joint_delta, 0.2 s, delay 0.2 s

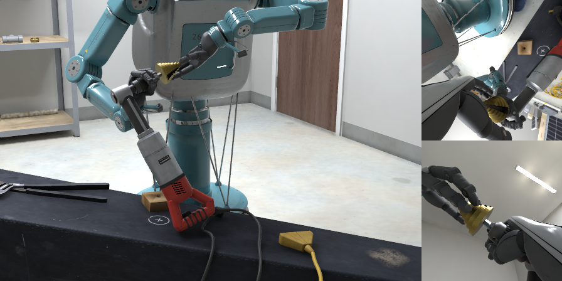R joints -8 32 -10 104 38 65 3, 464 -312 818, 96 20 17, -11 -30 95, 0, tips 16 52 118, 21 55 123, 5 38 118. L joints 97 3 -93 92 -68 37 31, 422 -232 843, 24 -93 -27, 83 5 55, 85, tips 15 3 124, 21 -96 125, 4 -97 125. Torso joints 142. Camera 1962 -900 1101, -86 43 -27, 45 89 0

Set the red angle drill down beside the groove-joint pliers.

R403591538540526471554500t508535473i498470481m500495497 L525594494620487484540501t500500500i500500500m500500500
